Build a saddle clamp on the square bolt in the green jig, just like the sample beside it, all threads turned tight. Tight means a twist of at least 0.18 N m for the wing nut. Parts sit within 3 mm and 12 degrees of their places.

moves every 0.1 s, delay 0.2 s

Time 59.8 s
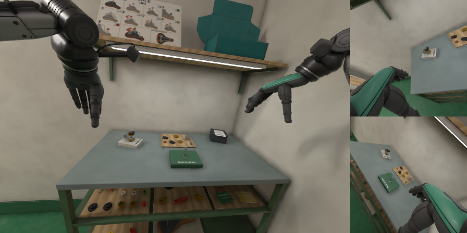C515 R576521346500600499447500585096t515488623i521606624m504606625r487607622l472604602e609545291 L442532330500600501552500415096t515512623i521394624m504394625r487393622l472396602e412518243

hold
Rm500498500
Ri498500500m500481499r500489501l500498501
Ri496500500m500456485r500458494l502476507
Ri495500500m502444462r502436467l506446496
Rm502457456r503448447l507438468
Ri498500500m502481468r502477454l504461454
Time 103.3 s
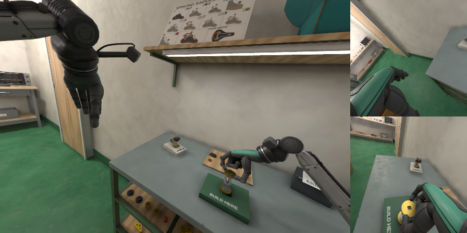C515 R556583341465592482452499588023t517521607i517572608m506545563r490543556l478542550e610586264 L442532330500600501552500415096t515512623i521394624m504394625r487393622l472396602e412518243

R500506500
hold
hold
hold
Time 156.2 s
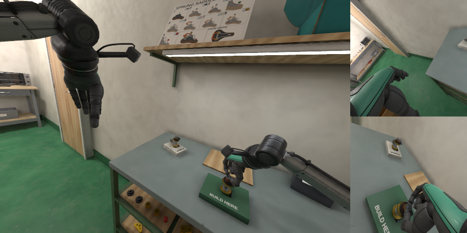C515 R558586341500600500520500598012t517528607i518566608m507543574r490540566l479539559e618563267 L442531330500600501552500415096t515512623i521394624m504394625r487393622l472396602e412518244

R499498500500548499500e484469548
R499498500500526498500
R500497499499497498500t501500499
R501495499499467499500i499499500
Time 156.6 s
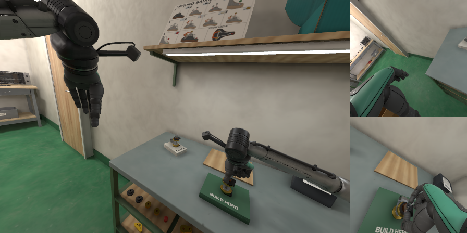C515 R558586341500600500576500565012t517528607i518566608m507543574r490540566l479539559e613553285 L442532330500600501552500415096t515512623i521394624m504394625r487393622l472396602e412518243

R501493500499448500500i500499500
R501492500500441500500
R501492501501440500500t499500500i500501500e507526455
R500493501501440500500i500501500e502519469
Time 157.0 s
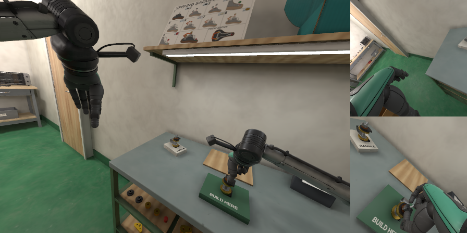C515 R558584341500600499532501595011t518528606i517565608m507543574r490540566l479539559e617559275 L442532330500600501552500415096t515512623i521394624m504394625r487393622l472396602e412518244

R500494501500440500500e500513485
R500496502500440501500e498506502
R500498502500440501500
R499499501500440501500
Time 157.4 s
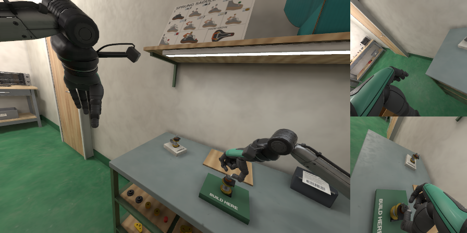C515 R558582341501600499438501578011t517528606i518566608m507543574r490540566l479539559e618567263 L442532330500600501552500415096t515512623i521394624m504394625r487393622l472396602e412518244

R498499500500440501500
R498499500500440500500
R499499500500441500500
R499500500500441500500
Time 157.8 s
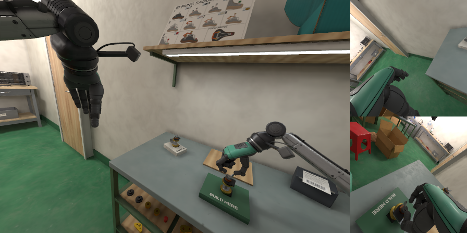C515 R557581341500600500400500500011t517528606i518566608m507543574r490540566l479539559e615562276 L442531330500600501552500415096t515512623i521394624m504394625r487393622l472396602e412518243

R499500500500441500500
R499500500500441499500
R499500499500452500500
R499500499500475500500
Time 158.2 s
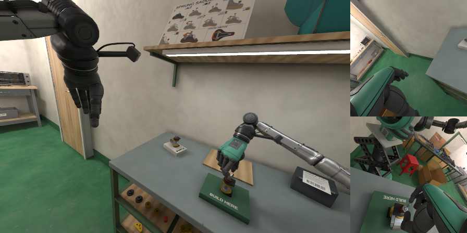C515 R557581342499600500436500423011t517528606i518566608m507543574r490540566l479539559e608549293 L442532330500600501552500415096t515512623i521394624m504394625r487393622l472396602e412518243

hold
hold
hold
R500508501
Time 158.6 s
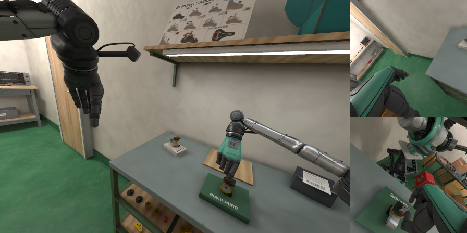C515 R556581341499600500455499411011t517528606i517566608m507543574r490540566l479539559e605545296 L442532330500600501552500415096t515512623i521394624m504394625r487393622l472396602e412518244

R500515501500504500500
R501512501500524500500
R501505500500546500500e520524473
R501501500500557500500e522528463
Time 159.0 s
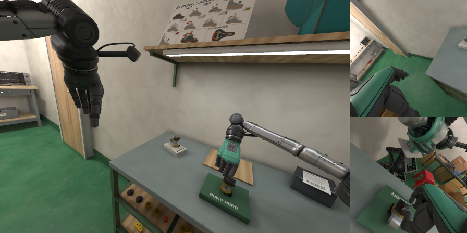C515 R557585342500600500442500419011t517528606i517566608m507543574r490540566l479539559e607548293 L442532330500600501552500415096t515512623i521394624m504394625r487393622l472396602e412518243

R502500500500559500500i500499500
R502499500501559501500
R501500500501560501500t501500501e512529455
R501500499500560500500
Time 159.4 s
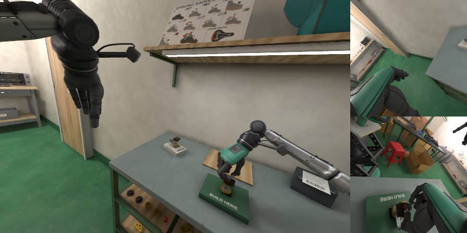C515 R557586342500600500400500491011t517528606i518566608m507543574r490540566l479539559e615561277 L442532330500600501552500415096t515512623i521394624m504394625r487393622l472396602e412518244

R501499498500559500500e506513463
R501499499501559501500
R500500499501559501500e500509483
R500499498500559500500
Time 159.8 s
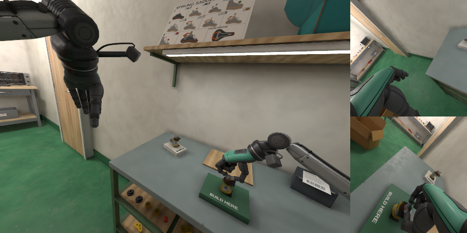C515 R558586342501600499430501572012t517528607i518566608m507543574r490540566l479539559e618568261 L442532330500600501552500415096t515512623i521394624m504394625r487393622l472396602e412518244

R500499499500559500500
R499500499500560500500
R499499499500560500500t501500499
R499499499500560499500
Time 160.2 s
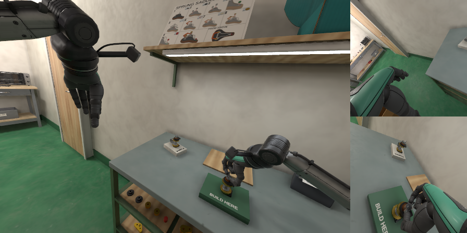C515 R558586341500600499500501600012t517528607i517566608m507543574r490540566l479539559e618568262 L442532330500600501552500415096t515512623i521394624m504394625r487393622l472396602e412518243

R499499500500556499500e484462555
R499499500500535499500t501501499
R500498499499509499500
R501496499498478499500
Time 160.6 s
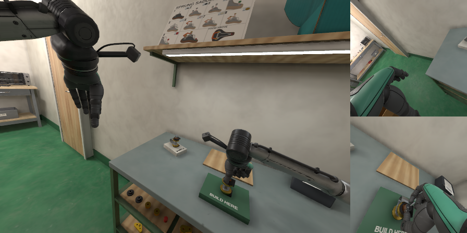C515 R557586341499600501573500569012t517528607i518566608m507543574r490540566l479539559e614556282 L442532330500600501552500415096t515512623i521394624m504394625r487393622l472396602e412518243

R501494500498454499500
R501492500499443499500e515528451
R501492500500440500500e509526453
R501493501500440500500t499500501e505523462
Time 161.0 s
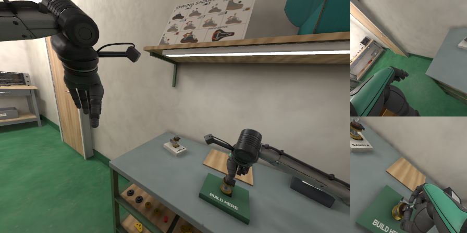C515 R558585341500600499540501592011t518528606i518565608m507543574r490540566l479539559e616558277 L442532330500600501552500415096t515512623i521394624m504394625r487393622l472396602e412518244

R500493502500440501500
R500496501500440501500
R500498501500440501500
R499499501500440501500
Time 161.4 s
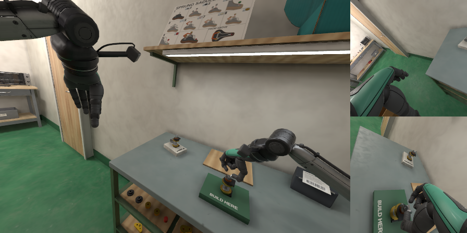C515 R557582342501600499445502583011t517528607i518565608m507543574r490540566l479539559e618568263 L442532330500600501552500415096t515512623i521394624m504394625r487393622l472396602e412518244

R499500501500440501500
R499500501500441501500e494478536
R499499500500441500500
R499499500500441500500
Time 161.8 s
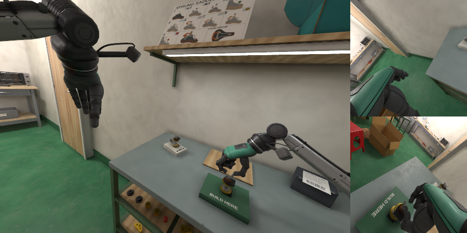C515 R557581342500600500400500510011t517528607i518565608m507543574r490540566l479539559e616563274 L442532330500600501552500415096t515512623i521394624m504394625r487393622l472396602e412518243

R499499500500441500500
R499500499500441500500
R499502499500445500500
R499508499500465500500
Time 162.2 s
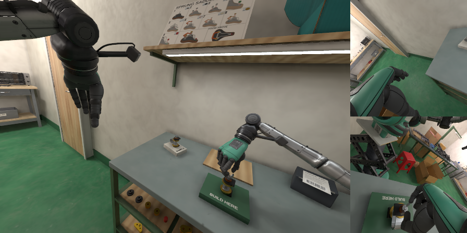C515 R557581342499600500429499429011t517528607i518565608m507543574r490540566l479539559e609550291 L442532330500600501552500415096t515512623i521394624m504394625r487393622l472396602e412518243

R499514500500491499500
R501511500500522499500
R502505500500547500500
R502501500501558501500e523530462
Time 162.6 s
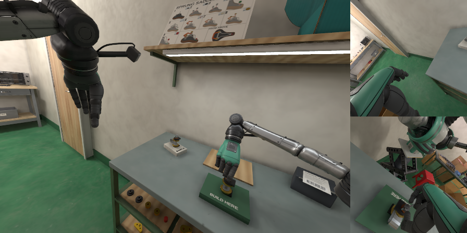C515 R556585342500600499442500418011t517528607i518565608m507543574r490540566l479539559e607548294 L442532330500600501552500415096t515512623i521394624m504394625r487393622l472396602e412518243

R501500500501560500500
R502500500500560500500
R501500500501559501500
R501500500501559501500t501500499e508522458
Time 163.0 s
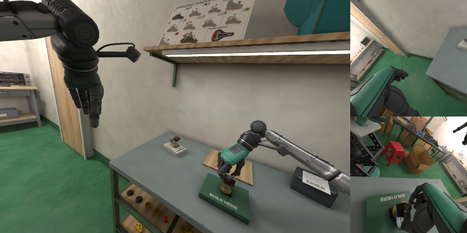C515 R557586342501600499400501492011t517528607i518565608m507543574r490540566l479539559e615561277 L442532330500600501552500415096t515512623i521394624m504394625r487393622l472396602e412518244

R501499499500559501500
R501499498500559500500
R500499498500559500500t501500500
R500499499500559500500e501502497
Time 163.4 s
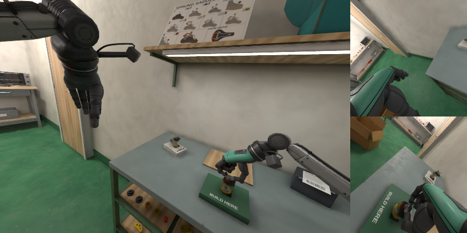C515 R558586342501600499430501572011t517528606i518566608m507543574r490540566l479539559e618569261 L442532330500600501552500415096t515512623i521394624m504394625r487393622l472396602e412518244

R500499499500559500500
R499500499500560500500t501500500
R499500499500560500500
R499500500500557499500i499500500
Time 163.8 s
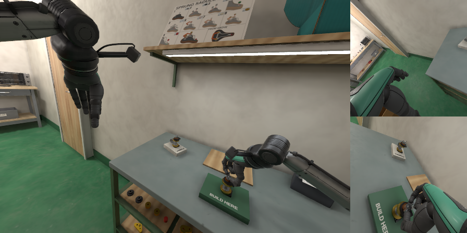C515 R558587341500600499511501599012t517528606i518566608m507543574r490540566l479539559e618566266 L442532330500600501552500415096t515512623i521394624m504394625r487393622l472396602e412518244

R500500500500553499500e484465552
R500500500499537498500
Rt501500500
R501497500499486499500
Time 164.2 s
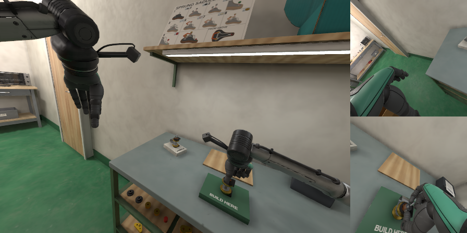C515 R558587341499600501571500570012t517528606i517566608m507543574r490540566l479539559e614557281 L442532330500600501552500415096t515512623i521394624m504394625r487393622l472396602e412518243

R501495500499460500500e516518463
R501493500499445500500i500499500
R501492499500441499500t499500500i500499500
R500492500500440500500i500500499
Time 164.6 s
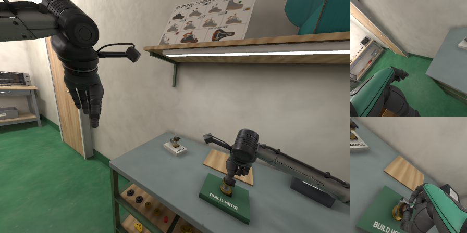C515 R558585341500600499536501593012t518528606i517566608m507543574r490540566l479539559e617560273 L442532330500600501552500415096t515512623i521394624m504394625r487393622l472396602e412518244

R500494501500440500500i500501500
R500496502500440501500
R500497502500440501500e498502506
R500498501500440501500
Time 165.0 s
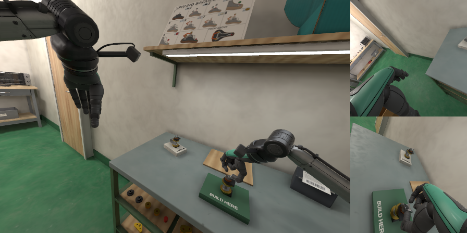C515 R558582341502600499450502587012t517528606i517566608m507543574r490540566l479539559e618569263 L442532330500600501552500415096t515512623i521394624m504394625r487393622l472396602e412518244

R499499501500441501500
R499499501499441501500i500499500
R499499500499440500500
R499500500500440500500
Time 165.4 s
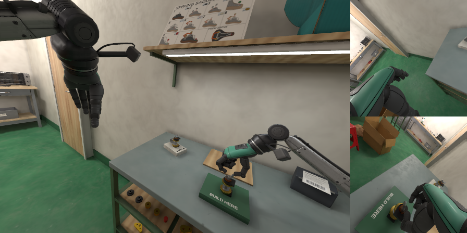C515 R557582342501600500401501516012t517528606i517566608m507543574r490540566l479539559e616565273 L442532330500600501552500415096t515512623i521394624m504394625r487393622l472396602e412518244

R499500500500441500500
R499500499500441500500
R498500499500442500500
R499500500500459500500
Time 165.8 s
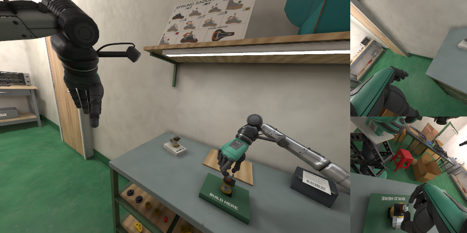C515 R557582342500600500425500434011t517528606i517565608m507543574r490540566l479539559e609551290 L442532330500600501552500415096t515512623i521394624m504394625r487393622l472396602e412518243

R499500500499482500500
hold
hold
hold
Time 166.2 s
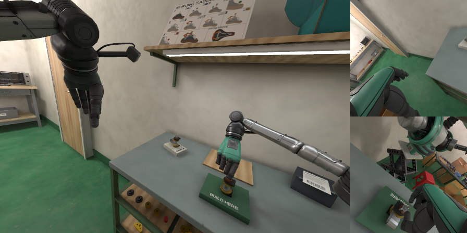C515 R556582342499600499455499411011t517528606i517565608m507543574r490540566l479539559e605545296 L442532330500600501552500415096t515512623i521394624m504394625r487393622l472396602e412518243

hold
R500507499501500500500
R500513499501504500500
R500511500501524500500
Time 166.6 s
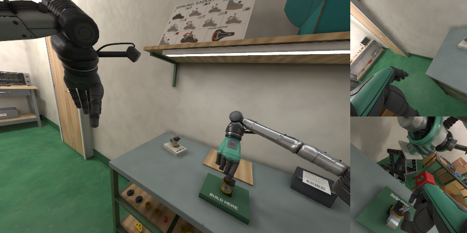C515 R556583342499600499455499411011t517528606i517565608m507543574r490540566l479539559e605545296 L442532330500600501552500415096t515512623i521394624m504394625r487393622l472396602e412518243

R501505501501546500500e520525473
R502501500500557501500e522531462
R502500499500560501500
R501500500501560501500
